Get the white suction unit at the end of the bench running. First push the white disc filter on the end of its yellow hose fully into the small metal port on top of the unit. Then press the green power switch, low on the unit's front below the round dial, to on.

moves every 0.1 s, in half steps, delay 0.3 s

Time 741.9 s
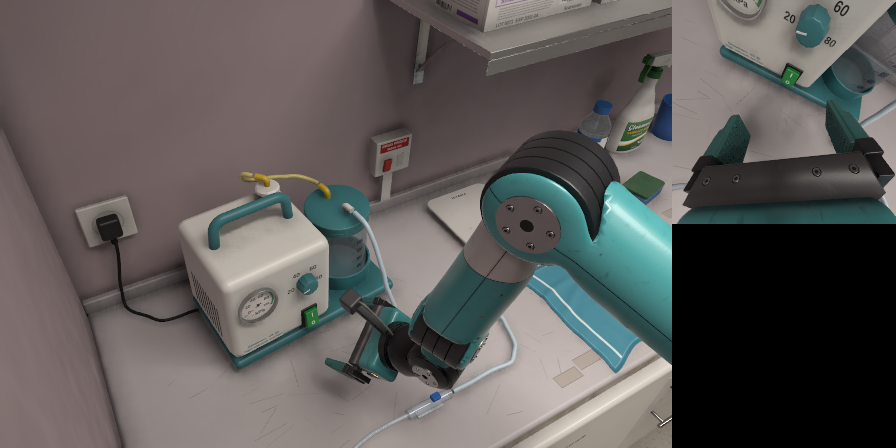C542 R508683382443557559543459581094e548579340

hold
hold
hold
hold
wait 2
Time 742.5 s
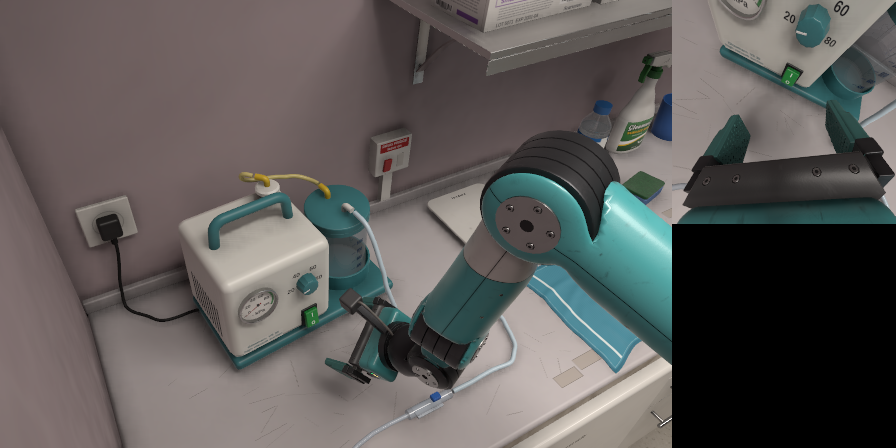C542 R508683382443557559543459581094e548579340

hold
hold
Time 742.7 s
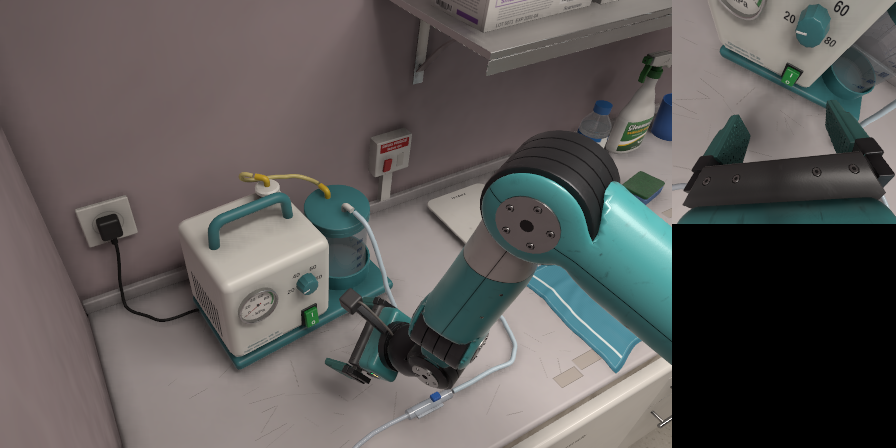C542 R508683382443557559543459581094e548579340

done
